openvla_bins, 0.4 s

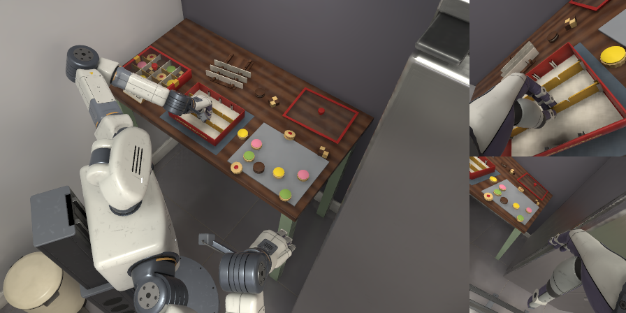R 67 237 925, 2 55 83, 58 -68 44, 96, tips 15 -12 123, 21 106 124, 4 106 125, -13 107 122, -28 104 102. L -115 -148 1542, 5 51 86, -59 71 -39, 0, tips 15 -40 125, 24 -54 126, 6 -55 125, -10 -43 56, -22 -42 51. Base. Camera 1238, -1 -55 -83

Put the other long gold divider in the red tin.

128 128 128 128 128 128 255 128 128 128 128 128 128 128 128 128 128 128 128 128 128 128 128 128 128 128 128 128 47 127 136 128 128 120 128 128 121 128 128 130 131 127 129 130 128 128 128
